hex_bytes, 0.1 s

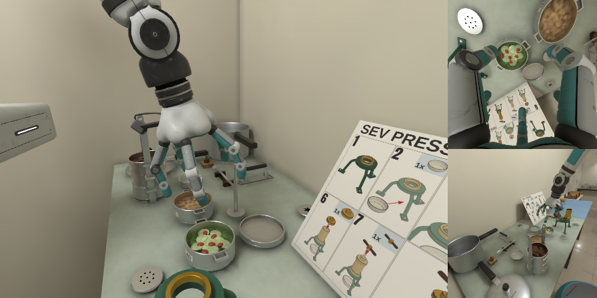R -44 196 416, 24 97 9, 91 -26 32, 133, tips 0 -75 147, 71 -23 147, 44 61 147, -44 60 147, -71 -23 147. Base. Camera 373, -1 33 95, 100 2 0

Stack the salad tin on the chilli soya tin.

7CC7C890E8AD80D7C427F800800800800800800800800800800800800800800800800800800
